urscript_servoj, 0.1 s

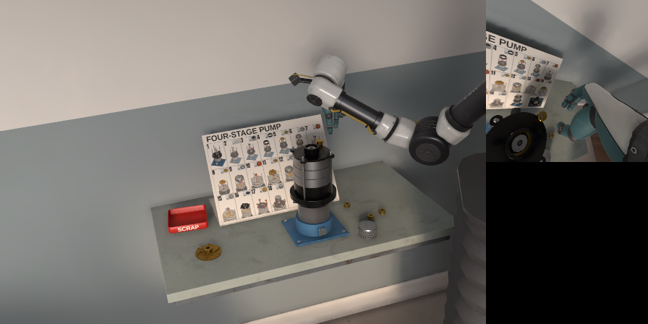R joints 30 19 90 -22 -114 71, 466 -450 318, 0 0 -100, 0 -100 0, 32, tips 15 23 124, 24 70 126, 6 70 125, -10 40 66, -22 39 60. Torso joints 446. Base. Camera 259 943 880, 30 -85 -43, -95 -29 -9
servoj([0.5268, 0.3254, 1.5722, -0.3896, -1.9842, 1.2410])
rq_move(171)
set_thumb([0.015, 0.023, 0.124])
set_index([0.024, 0.070, 0.126])
set_middle([0.006, 0.070, 0.125])
set_ring([-0.010, 0.040, 0.066])
set_little([-0.022, 0.039, 0.060])
set_torso([0.446])
set_base([0.000, 0.000, 0.0000])

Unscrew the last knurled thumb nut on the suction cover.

servoj([0.6418, 0.2481, 1.3707, -0.4811, -1.9522, 1.3349])
rq_move(172)
set_middle([0.006, 0.071, 0.126])
set_ring([-0.010, 0.040, 0.065])
set_little([-0.021, 0.039, 0.060])
set_base([0.000, 0.000, 0.0001])
